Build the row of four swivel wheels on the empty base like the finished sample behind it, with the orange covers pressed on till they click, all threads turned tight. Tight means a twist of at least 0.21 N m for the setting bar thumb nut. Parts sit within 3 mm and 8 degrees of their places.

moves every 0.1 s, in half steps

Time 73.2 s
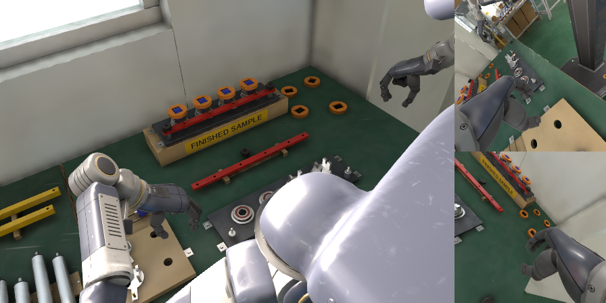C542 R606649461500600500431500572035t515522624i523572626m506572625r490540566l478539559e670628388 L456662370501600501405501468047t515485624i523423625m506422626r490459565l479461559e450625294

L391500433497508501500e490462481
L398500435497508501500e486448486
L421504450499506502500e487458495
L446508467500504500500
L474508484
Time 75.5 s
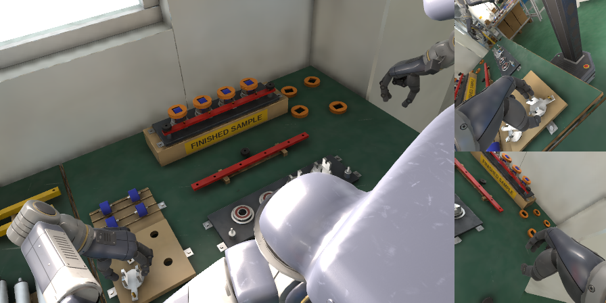C542 R605649461500600500431500572035t515522624i523572626m506572625r490540566l478539559e670628388 L432675355500600500403500474047t515485624i523423625m506422626r490459566l479461560e449621291

L503512499
hold
hold
L501498498
Lt500496500i500504500m501505500
Lt500488500i500512500m501513500
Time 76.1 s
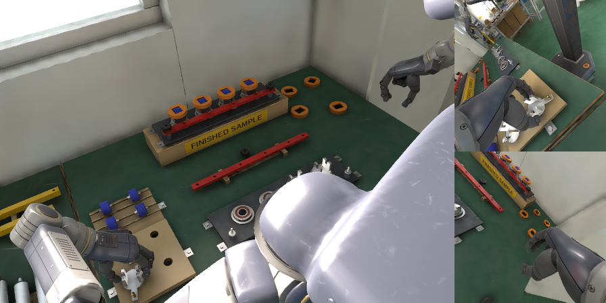C542 R605649461500600500431500572035t515522624i523572626m506572625r490540566l478539559e670628388 L432677355500600500403500474043t515483624i523425626m506425626r490459566l479461560e449622291

L503498499t500488500i500512500
Lt500494500i500506500m500501500
Lt501494499i500503499m499504498
Lt502481495i499508497m499509496r500500498l500499498
Lt503471491i498514496m499515494r500500497l501500497
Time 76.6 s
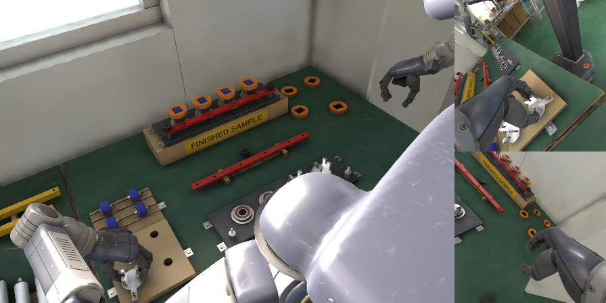C542 R605649461500600500431500572035t515522624i523572626m506572625r490540566l478539559e670628388 L432677355500600500403500474032t515477625i524430625m506430626r490459564l478461558e449622291

L500496500t503469489i498515495m499516493l501499497
L502488501t503469489i498517495m499517493r500500497l501499497
L504466500m500517494r500500497
L513446505502498501500l500500498
L549448527500494500500r500500497l500500498e498490493
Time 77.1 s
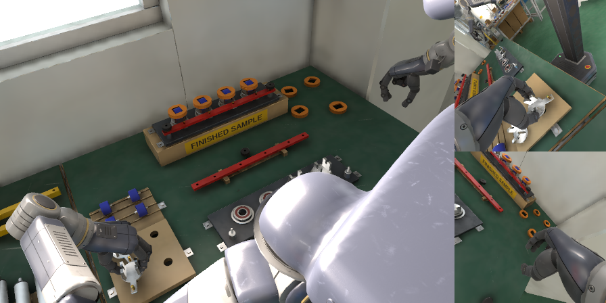C542 R605649461500600500431500572035t515522624i523572626m506572625r490540566l478539559e670628388 L434669357499600501404500473031t515477624i523431625m507431625r491459560l479460554e449620290

L588460551500492500500e500502500
L610478566500492500500r499499497l500499498e502514511
L618490571500490500500e502520522
L620496572500490500500e500522532
L620498572501490498500r500499499l500499499e498520544
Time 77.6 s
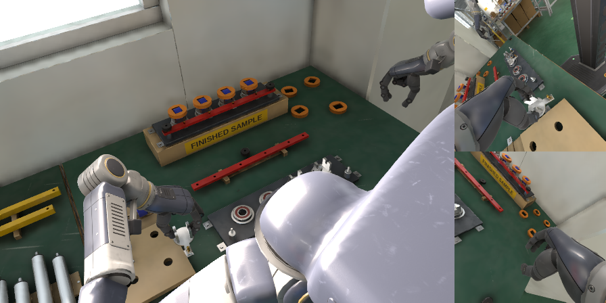C542 R606649461500600500431500572035t515522624i523572626m506572625r490540566l478539559e670628388 L464665376499600500406499465031t515477624i524431625m507431625r490459557l478459552e449623294

L620496572501490498500e496516554
L618496571502490501500e497512565
L620498572502490501500e497508576
L620498572501490498500e499506585
L617498570501490498500e505502594
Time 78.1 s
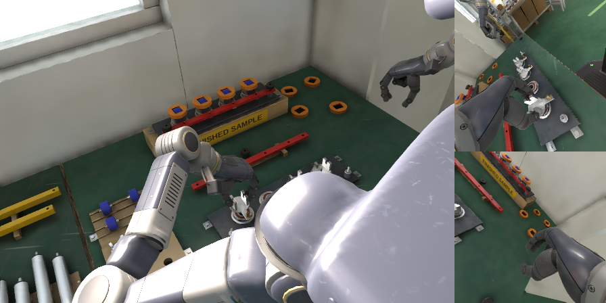C542 R606649461500600500431500572035t515522624i523572626m506572625r490540566l478539559e670628388 L494664394499600499410499457031t515477624i524431625m507431625r490458556l478458551e448625314

L608498565502490501500e511498594
L586504550502492501500e514500574
L557510535e515504551
L526514516503498499500e510508523
L507512503
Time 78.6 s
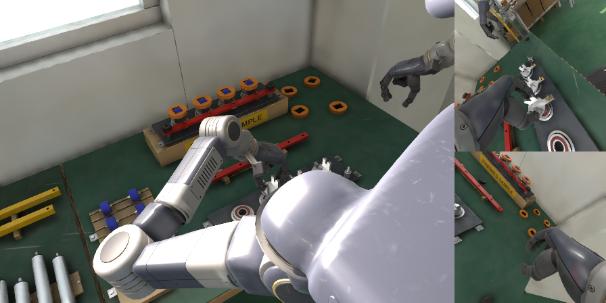C542 R606649461500600500431500572035t515522624i523572626m506572625r490540566l478539559e670628388 L514667407499600500412499452031t515477624i524431625m507431625r490458556l478458551e451625331

L499508497
hold
hold
L499500497
hold
hold
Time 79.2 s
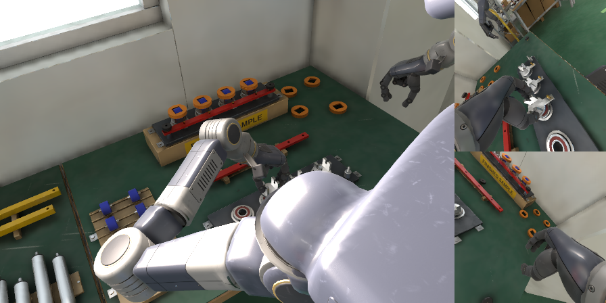C542 R606649461500600500431500572035t515522624i523572626m506572625r490540566l478539559e670628388 L514668406500600500412500452031t515477624i524431625m507431625r490458556l478458551e451626330

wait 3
L499498497
hold
hold
L499508497
L501518498
L501522498
L499522497
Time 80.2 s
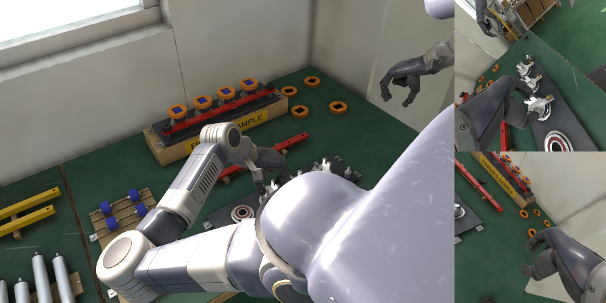C542 R606649461500600500431500572035t515522624i523572626m506572625r490540566l478539559e670628388 L514671407500600500412500452031t515477624i524431625m507431625r490458556l478458551e452628330

L499518497
L501512498
L499508497
hold
hold
